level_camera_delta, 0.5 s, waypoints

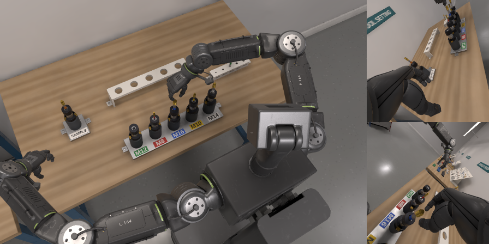R 26 1039 638, 0 100 0, -88 0 -47, 11, tips 13 23 104, 13 56 106, 6 38 54, -8 36 48, -18 35 44. L -426 1083 362, 0 100 0, -28 0 -96, 51, tips 13 -8 105, 20 -71 105, 5 -71 106, -8 -34 56, -18 -33 50. Base. Camera 1284, 4 89 45, 100 -5 0

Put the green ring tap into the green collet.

R637484665500528500509t500493500i500506500m500499508r500498507l501498506 L501499500500500500501t500500500i500500500m500500500r500500500l500500499 B500500500
